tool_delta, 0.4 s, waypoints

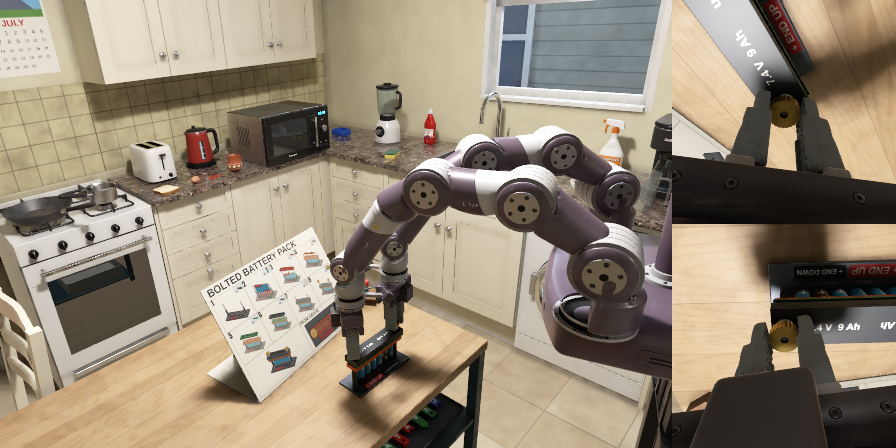R 111 718 1014, 1 100 0, -60 1 -80, 25. L 1 718 907, 1 100 0, 6 0 -100, 25. Base. Camera 831, -2 40 92, 100 5 0

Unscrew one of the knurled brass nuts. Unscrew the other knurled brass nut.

R500500500500500520510 L500499500500500521510 B501500499
